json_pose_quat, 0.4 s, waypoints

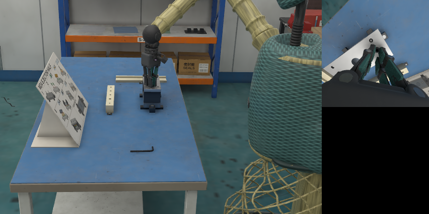R 654 -179 132, 0 1 -100, 61 79 1, 12. Base. Camera 320 1801 922, 13 -90 -42, -99 -16 3
{"arm": {"position": [0.654, -0.179, 0.132], "rotation": [0.001, 0.325, 0.946, 0.006], "gripper": 0.012}, "base": [0.000, 0.000, 0.000]}

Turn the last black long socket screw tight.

{"arm": {"position": [0.642, -0.185, 0.132], "rotation": [0.003, 0.706, 0.709, 0.001], "gripper": 0.000}, "base": [0.000, 0.000, -0.001]}
